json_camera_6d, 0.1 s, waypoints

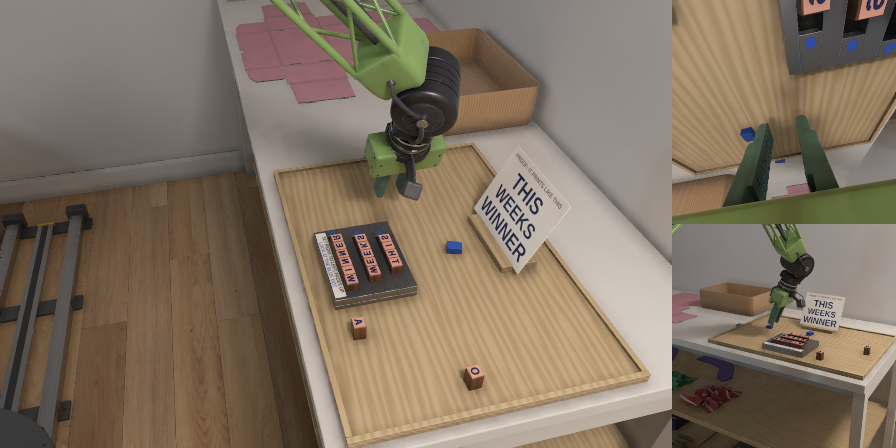R 88 -56 979, -13 48 87, -95 19 -24, 28. Camera 651, -1 -76 -65
{"arm": {"position": [0.088, -0.056, 0.979], "rotation": [0.280, 0.855, -0.436, -0.952, 0.189, -0.242], "gripper": 0.028}}

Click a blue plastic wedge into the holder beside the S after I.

{"arm": {"position": [0.134, -0.078, 1.026], "rotation": [0.284, 0.930, -0.236, -0.942, 0.224, -0.249], "gripper": 0.028}}
